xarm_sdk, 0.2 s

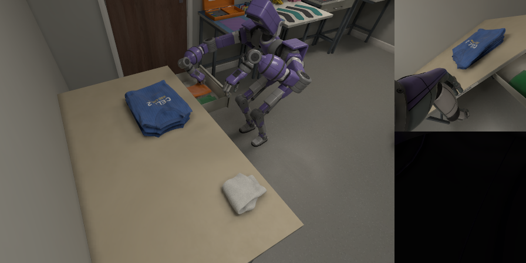R 523 -189 688, -28 -21 -94, -54 84 -3, 1, tips 15 36 124, 16 60 125, 7 43 68, -10 41 61. L 604 267 933, 0 0 -100, -100 0 0, 42, tips 15 -18 124, 21 -75 126, 4 -76 125, -13 -76 122. Base. Camera 1276 1069 1697, -34 -59 -73, -87 48 2
right.set_servo_cartesian([523.0, -188.9, 688.5, -178.3, -20.3, -147.8])
right.set_gripper_position(9)
right.move_thumb(15.3, 35.7, 123.7)
right.move_index(15.6, 60.0, 125.3)
right.move_middle(6.6, 43.3, 68.4)
right.move_ring(-10.0, 40.9, 60.9)
left.set_servo_cartesian([604.0, 266.7, 932.6, -179.8, 0.0, -89.9])
left.set_gripper_position(371)
left.move_thumb(15.1, -18.4, 124.3)
left.move_index(20.8, -74.9, 125.6)
left.move_middle(3.8, -75.7, 125.4)
left.move_ring(-12.7, -76.3, 121.7)
base.move(0.0, 0.0, 0.0)

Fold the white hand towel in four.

right.set_servo_cartesian([525.1, -188.3, 703.5, -178.2, -19.0, -150.2])
right.set_gripper_position(43)
right.move_thumb(15.3, 31.1, 124.2)
right.move_index(15.7, 62.6, 125.1)
right.move_middle(6.6, 43.6, 69.7)
right.move_ring(-10.0, 40.8, 64.5)
left.set_gripper_position(372)
left.move_thumb(15.3, -18.3, 124.3)
left.move_index(20.7, -75.0, 125.6)
left.move_middle(3.9, -75.8, 125.3)
left.move_ring(-12.8, -76.8, 121.7)
base.move(0.0, -0.1, 0.0)
